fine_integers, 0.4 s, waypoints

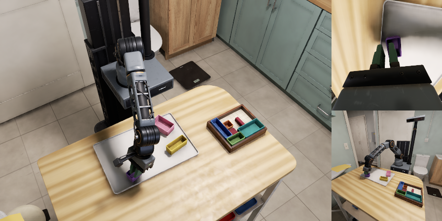R 593 -248 928, 6 -34 -94, -97 -24 3, 14. Base. Camera 1104 -433 1930, -54 34 -77, 53 85 0
59314,-24766,92763,22696,-17686,3825,1357,0,0,0

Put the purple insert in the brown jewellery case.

59241,-24824,90876,22703,-17672,3831,1357,18,-1,0
